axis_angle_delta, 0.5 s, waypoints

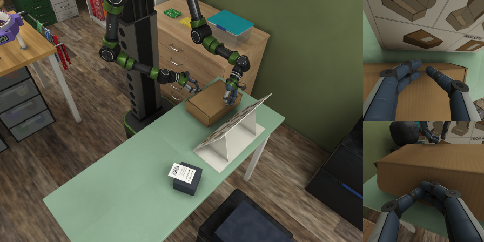R 417 35 62, 87 33 -37, 35 -93 0, 0, tips 0 -7 144, 12 3 146, -12 1 144. L 646 46 108, 23 -35 -91, -4 -94 35, 8, tips 0 13 145, 12 -12 147, -12 -12 146. Base. Camera 1198 -904 1204, -45 46 -77, 69 72 2

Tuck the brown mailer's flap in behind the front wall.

right position: 1.3 0.0 0.5; rotation: 0.36 -0.91 0.22 8.8; thumb: 0.0 0.1 0.0; index: 0.0 -0.1 -0.1; middle: 0.0 0.4 0.3
left position: -0.1 0.1 -0.9; rotation: 0.52 0.85 -0.10 0.3; gripper: 2.1; thumb: 0.0 0.0 0.0; index: 0.0 0.0 0.0; middle: 0.0 -2.6 0.6
base: 0.0 0.0 0.0
